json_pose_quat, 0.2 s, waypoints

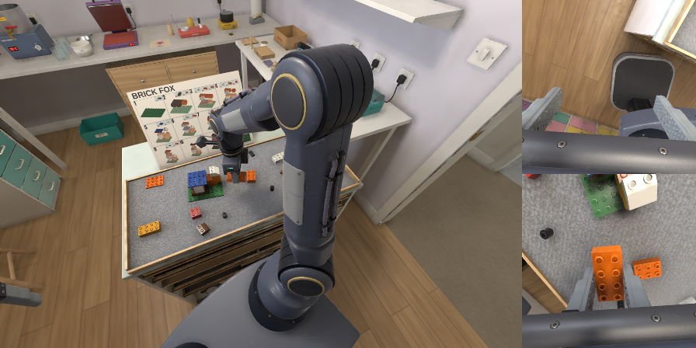R 401 -258 113, 0 -1 -100, 74 -67 0, 30. L 328 290 234, 0 0 -100, 0 -100 0, 110. Base. Head -40 52. Camera 29 -49 661, 47 -40 -79, -65 -76 0
{"right": {"position": [0.401, -0.258, 0.113], "rotation": [0.002, 0.913, 0.408, -0.002], "gripper": 0.030}, "left": {"position": [0.328, 0.290, 0.234], "rotation": [0.000, -1.000, 0.000, 0.001], "gripper": 0.110}, "base": [0.000, 0.000, 0.000], "head": [-0.706, 0.911]}

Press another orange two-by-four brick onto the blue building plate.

{"right": {"position": [0.452, -0.217, 0.129], "rotation": [0.000, 0.889, 0.459, 0.001], "gripper": 0.000}, "left": {"position": [0.327, 0.290, 0.234]}, "base": [0.000, 0.001, 0.000], "head": [-0.705, 0.911]}
